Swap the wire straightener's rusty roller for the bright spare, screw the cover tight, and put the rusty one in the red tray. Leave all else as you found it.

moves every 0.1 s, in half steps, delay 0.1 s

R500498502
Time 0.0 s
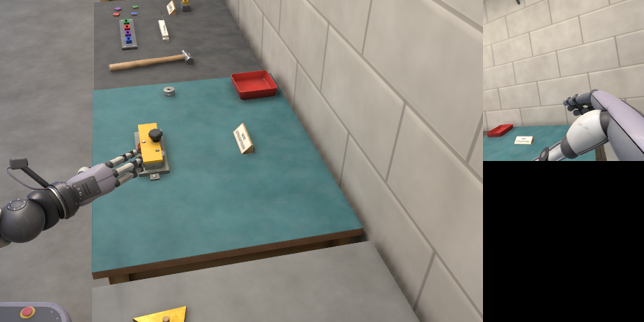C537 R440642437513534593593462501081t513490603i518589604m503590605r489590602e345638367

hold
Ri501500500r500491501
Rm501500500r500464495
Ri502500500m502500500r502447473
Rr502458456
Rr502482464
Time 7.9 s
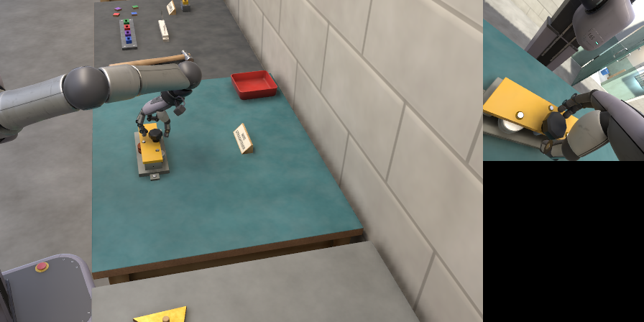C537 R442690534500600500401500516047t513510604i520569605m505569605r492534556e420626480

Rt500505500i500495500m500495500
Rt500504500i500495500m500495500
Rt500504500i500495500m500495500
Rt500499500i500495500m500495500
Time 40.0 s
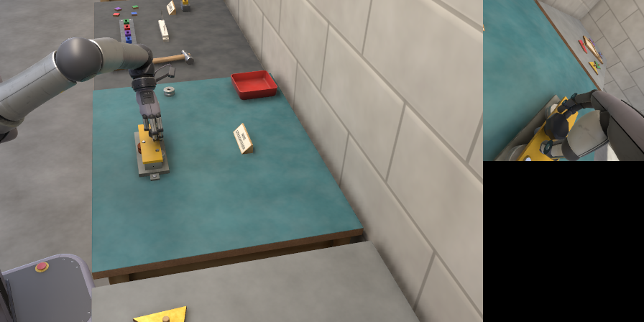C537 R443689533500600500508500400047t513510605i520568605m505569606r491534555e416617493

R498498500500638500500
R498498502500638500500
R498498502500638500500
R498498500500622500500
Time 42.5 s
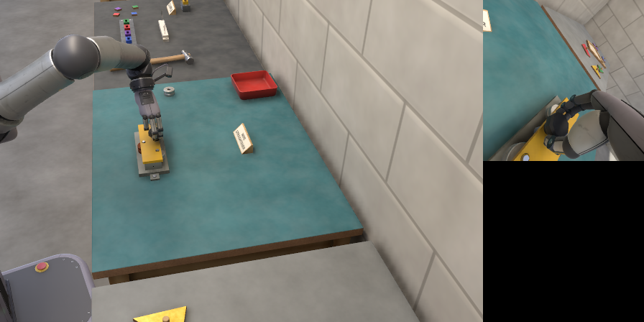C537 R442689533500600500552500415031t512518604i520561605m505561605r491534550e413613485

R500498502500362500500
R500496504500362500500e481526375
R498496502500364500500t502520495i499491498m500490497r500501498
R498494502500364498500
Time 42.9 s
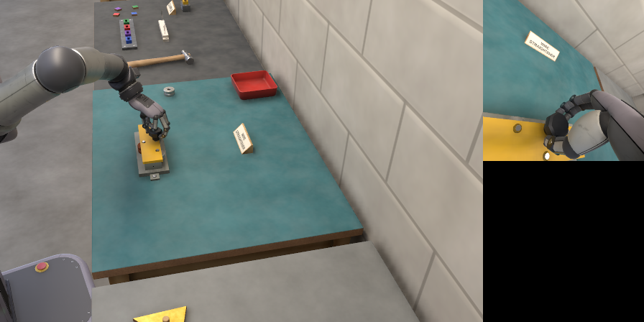C537 R443689533499600500598501480031t512517604i520561605m505561605r491535549e410616465

R498494502500366498500
R498494504500372498500
R498496502500408498500
R500496502502450498500
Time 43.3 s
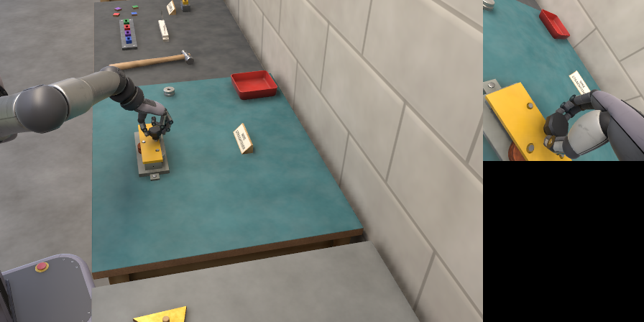C537 R442688533499600500584501554031t512517604i520561605m505561605r491535547e405626448

hold
hold
hold
hold
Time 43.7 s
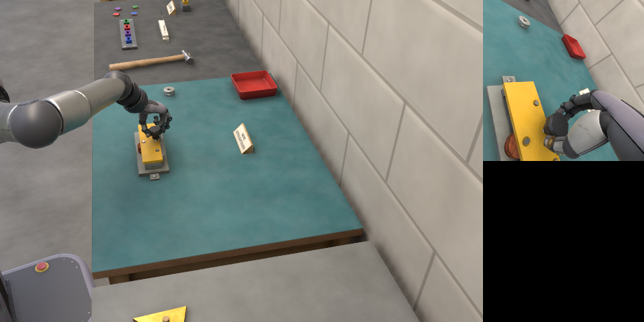C537 R442688533500600500576500565031t512517604i520561605m505561605r491535547e404627447

R498478502
R500460510
R509458540
R518470578
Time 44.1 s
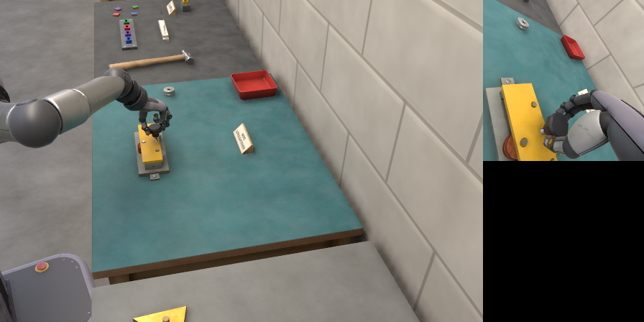C537 R443684534500600501576500565031t512517604i520561605m505561605r491535547e404624448

R527486611t503520494r500501500
R529494625
R529498629
R527502627
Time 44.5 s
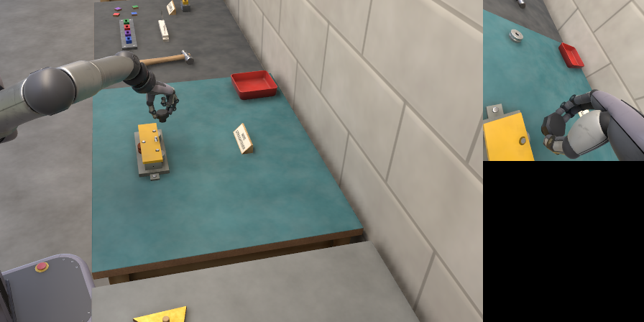C537 R447681552500600500576500565031t513518604i520561605m505560605r491536547e411615469

R525520621
R523542607
R516572572
R507592538e525542555
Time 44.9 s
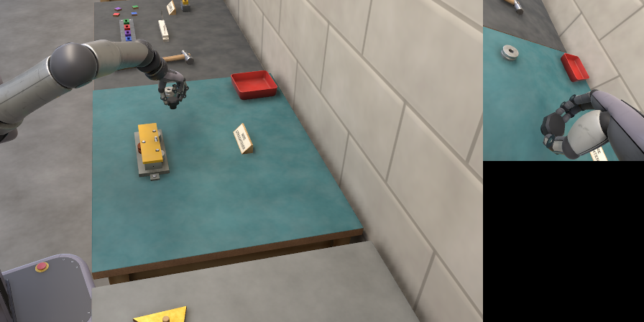C537 R452686572499600500576501565031t513518604i520562605m505560605r491536547e416617489

R502586512500500498500
R500566502
R498536500
hold
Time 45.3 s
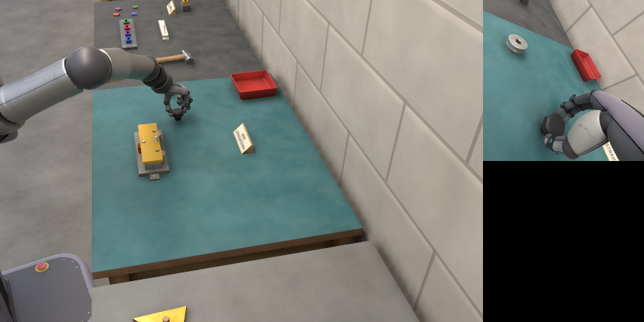C537 R453699575500600500576500565031t513517604i520561605m505560605r491536547e419622493

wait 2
Rt500515497i499492499m500493499
R498508498t500505500i500497500m500498500
R498504498t500499500i500501500m500501500
R498498498t500498500i500502500m500502500
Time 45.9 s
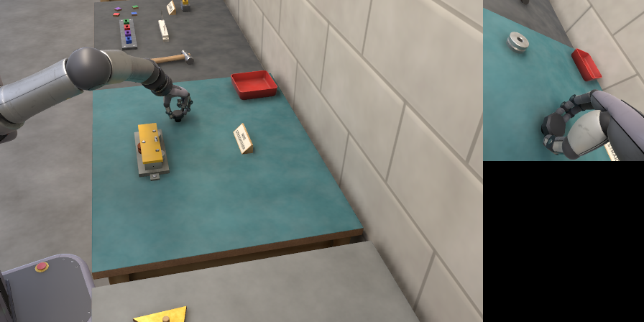C537 R453699575500600501576499565033t513516604i520562605m505561605r491536547e419622493

R498474498t500497500i500503500m500503500
R496446494t500496500i500504500m500504500
R489422476500508500500t500489500i500511500m500511500r500499504
R479418449500516500500t500487500i500512500m500513500
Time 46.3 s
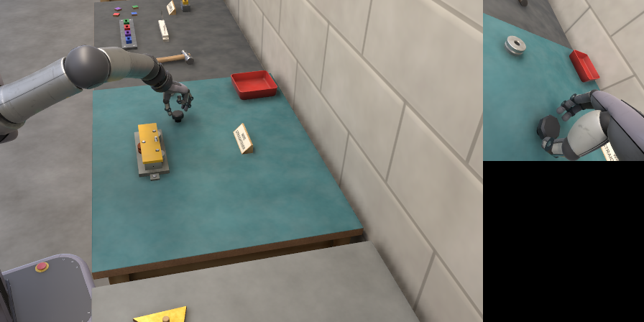C537 R452693573500600500576500565044t513511604i520568606m505567605r491536548e417619490

R468438419500528500500m501510500r500499504
R461464395500534498500r500499504
R457486383500538498500r500499504
R455496379500540498500m500501500r500499503
